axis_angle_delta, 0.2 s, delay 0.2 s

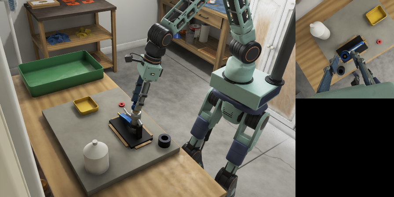R 574 -111 1062, 24 -12 -96, -44 -90 0, 50. Base. Camera 1143 560 1698, -56 -60 -58, -75 66 4

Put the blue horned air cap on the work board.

position: 0.0 0.0 -0.2; rotation: -0.34 -0.92 0.19 0.1; gripper: 1.8
base: 0.0 0.0 0.0
